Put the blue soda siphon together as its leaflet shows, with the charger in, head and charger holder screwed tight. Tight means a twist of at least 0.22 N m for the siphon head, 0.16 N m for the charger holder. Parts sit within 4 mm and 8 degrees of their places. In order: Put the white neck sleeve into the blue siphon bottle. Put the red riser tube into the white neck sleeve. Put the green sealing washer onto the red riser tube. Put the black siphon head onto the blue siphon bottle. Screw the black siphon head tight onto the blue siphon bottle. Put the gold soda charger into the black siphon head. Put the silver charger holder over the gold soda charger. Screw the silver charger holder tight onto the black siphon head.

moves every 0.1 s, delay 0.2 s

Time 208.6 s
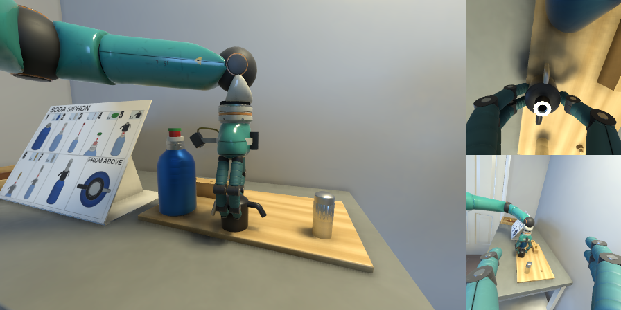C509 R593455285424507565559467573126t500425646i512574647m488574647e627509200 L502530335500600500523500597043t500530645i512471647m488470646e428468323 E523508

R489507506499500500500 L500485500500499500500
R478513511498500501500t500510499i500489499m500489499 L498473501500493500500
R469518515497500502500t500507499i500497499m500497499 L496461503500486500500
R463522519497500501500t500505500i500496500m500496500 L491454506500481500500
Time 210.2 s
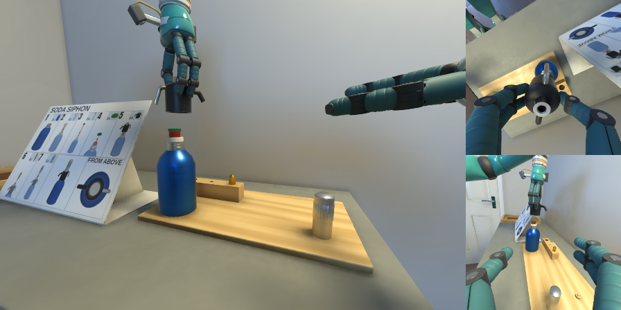C509 R536490314423512562560483578097t500443646i512556646m488556646e613523220 L472476351500600500432501573042t500530645i512471646m488470646e413443313 E523508

R459525521496500501500 L499500500501498500500
R459526521496501501500 L500501500
R459525521497501501500 L500500500
R459525521497500502500
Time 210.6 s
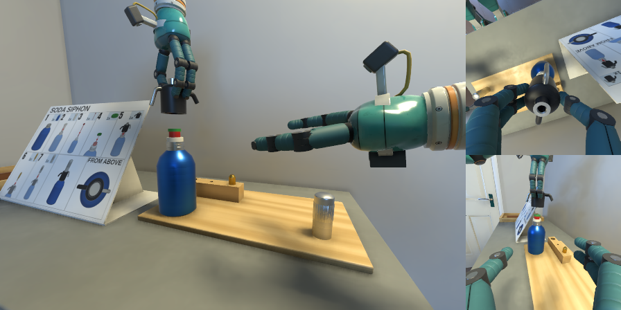C509 R518501323422514561560489579097t500443646i512556646m488556646e601529231 L470477352500600500426500568042t500530645i512471646m488470647e411442312 E523508

R459525521496500502500
R458526521496500501500
R459525522497500501500
R462522521497501501500
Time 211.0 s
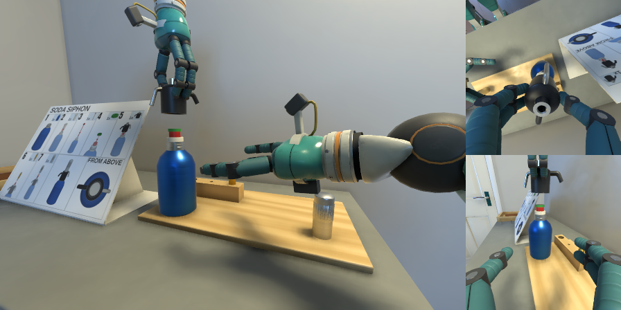C509 R500512332422515561561495579097t500443646i512556646m488556646e586533239 L470478352500600500426500568042t500530645i512471646m488470647e411442312 E523508

R466518519497501501500
R475512514
R485507510498500500500
R493502505
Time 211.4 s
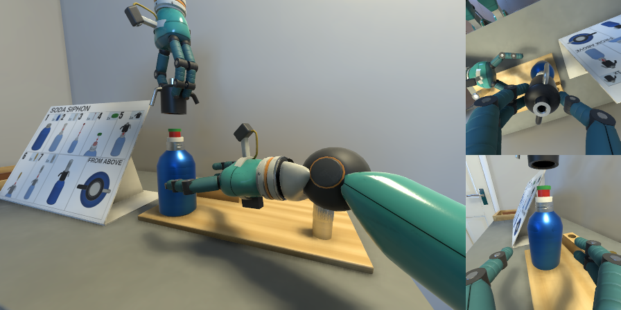C509 R486521340422517560561499579097t500443646i512556646m488556646e571534246 L470478352500600500427500568042t500530645i512471646m488470647e411442312 E523508

hold
hold
hold
R501502503
R500504507
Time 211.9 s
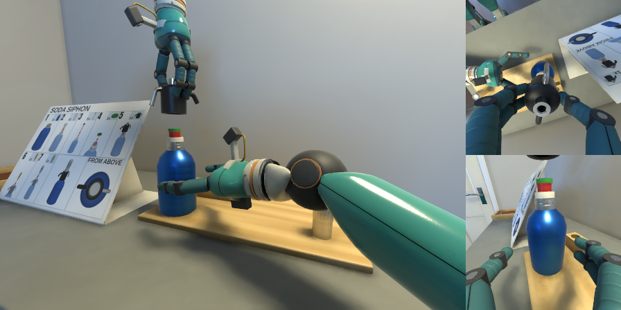C509 R481522342422518560561500579097t500443646i512556646m488556646e567533248 L470478352500600500427500568042t500530645i512471646m488470647e411442312 E523508

R492505512
R484505515
R481505515
R483504513
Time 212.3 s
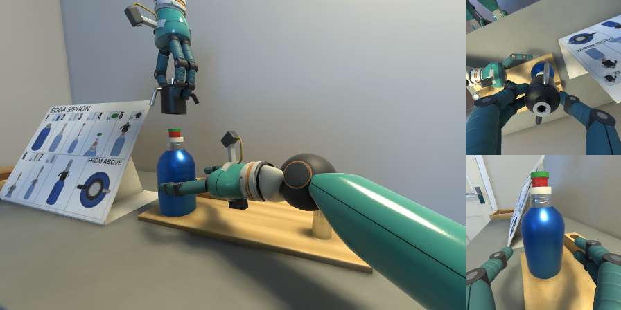C509 R480524345422518560561500579097t500443646i512556646m488556646e566531250 L470478352500600500427500568042t500530645i512471646m488470647e411442312 E523508

R487503510
R490502508t500506500i500495500m500495500
R492502506
R494501505i500494500m500494500
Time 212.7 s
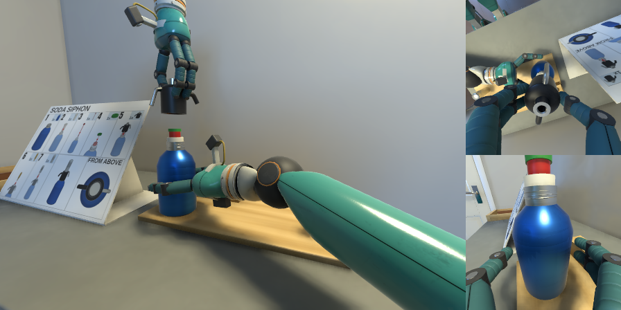C509 R473526351422517560561500579097t500443646i512556646m488556646e560528255 L470478352500600500427500568042t500530645i512471646m488470647e411442312 E523508

Ri500494500m500494500
Ri500494500m500494500
R500500500t500501500i500494500m500494500
Rt500503500i500495500m500495500
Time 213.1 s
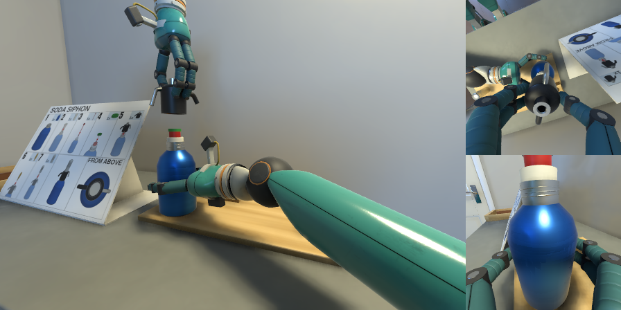C509 R470526353422518560561500579084t500448646i512549646m488549646e557526256 L470478352500600500427500568042t500530645i512471646m488470647e411442312 E523508

Rt500504500i500495500m500499500
Rt500504500i500499500
Rt500504500m500501500
Rt500504500i500501500
